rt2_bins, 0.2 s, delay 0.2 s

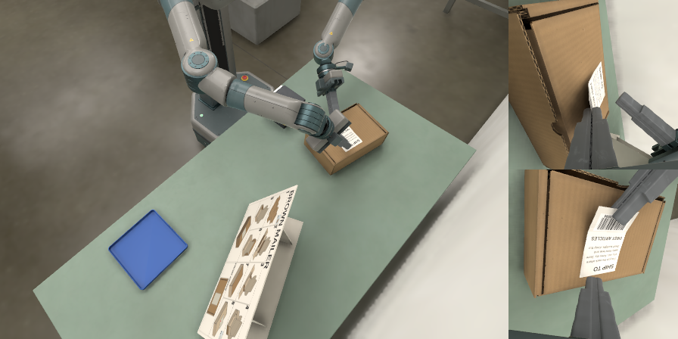R 851 -247 118, 32 51 -80, 22 78 59, 0. L 767 -177 98, 71 -59 -39, 40 -11 91, 0. Base. Camera 1021 -838 1000, -34 32 -88, 75 66 -5

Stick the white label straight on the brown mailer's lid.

0 128 128 122 128 128 128 255 128 127 128 128 128 128 255 128 128 128
